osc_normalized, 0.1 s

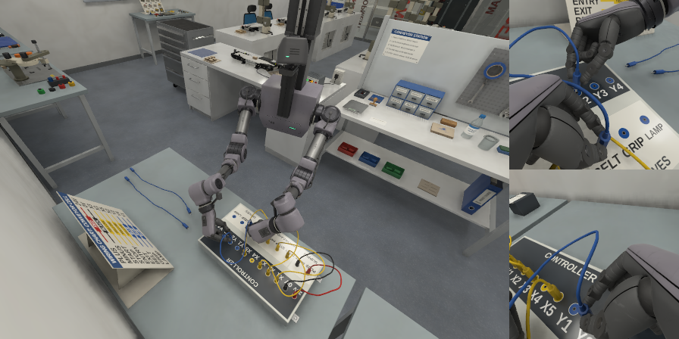R 718 4 92, -21 69 -69, 98 11 -19, 1, tips 14 34 124, 21 55 126, 5 45 63, -12 43 56, -28 40 51. L 624 68 87, -47 -46 -75, -82 54 19, 1, tips 13 -36 125, 21 -58 126, 5 -45 64, -12 -42 57, -28 -40 52. Base. Camera 1143 249 936, -68 -25 -68, -40 91 6

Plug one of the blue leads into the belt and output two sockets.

[0.000, 0.000, 0.000, 0.000, 0.000, 0.000, 1.00, 0.000, 0.000, 0.000, 0.000, 0.000, 0.000, 0.000, 0.000, 0.000, 0.000, 0.000, 0.000, 0.000, 0.000, 0.000, 0.000, 0.000, 0.000, 0.000, 0.000, 0.000, 1.00, 0.000, 0.000, 0.000, 0.000, 0.000, 0.000, 0.000, 0.000, 0.000, 0.000, 0.000, 0.000, 0.000, 0.000, 0.000, 0.000, 0.000, 0.000]
